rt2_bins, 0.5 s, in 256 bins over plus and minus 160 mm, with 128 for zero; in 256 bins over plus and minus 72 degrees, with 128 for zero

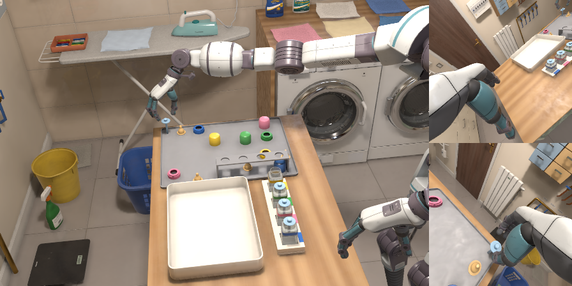R 784 -795 113, 0 2 -100, 100 2 0, 50, tips 22 23 154, 34 93 155, 9 93 154. L 600 353 351, 0 1 -100, -87 50 0, 119, tips 21 14 152, 30 -130 154, 6 -130 154. Base. Camera 1194 942 1268, -27 -75 -60, -92 38 -6

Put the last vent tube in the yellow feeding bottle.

0 128 128 122 127 128 128 148 128 128 128 128 128 128 128 128 128 128 128 128 128 128 128 0 128 128 128 128 128 128 128 128 128 128 128 128
